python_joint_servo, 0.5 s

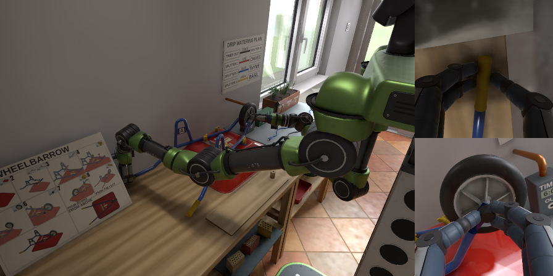R joints 24 -8 131 -104 63 -123, 574 -280 178, 98 -2 -20, -9 -94 -33, 10, tips 0 -12 143, 12 15 146, -12 15 147. L joints 10 55 43 9 -64 151, 805 350 27, -5 15 -99, 96 -25 -8, 15, tips 0 16 145, 12 -17 146, -12 -16 146. Torso joints 462. Base. Camera -49 811 730, 57 -67 -48, -76 -66 1
right.servo_j([0.426, -0.145, 2.283, -1.812, 1.105, -2.140])
right.gripper.move(0.010)
right.move_thumb(0.000, -0.012, 0.143)
right.move_index(0.012, 0.015, 0.146)
right.move_middle(-0.012, 0.015, 0.147)
left.servo_j([0.168, 0.967, 0.749, 0.161, -1.109, 2.639])
left.gripper.move(0.015)
left.move_thumb(0.000, 0.016, 0.145)
left.move_index(0.012, -0.017, 0.146)
left.move_middle(-0.012, -0.016, 0.146)
torso.move(0.462)
base.move(0.000, 0.000, 0.000)

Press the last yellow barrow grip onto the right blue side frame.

right.servo_j([0.430, -0.144, 2.281, -1.809, 1.111, -2.139])
right.gripper.move(0.000)
right.move_thumb(0.000, 0.016, 0.125)
right.move_index(0.012, -0.006, 0.137)
right.move_middle(-0.012, -0.012, 0.133)
left.servo_j([0.165, 0.962, 0.765, 0.159, -1.118, 2.643])
left.gripper.move(0.000)
left.move_thumb(0.000, 0.012, 0.144)
left.move_index(0.012, -0.013, 0.145)
left.move_middle(-0.012, -0.014, 0.146)
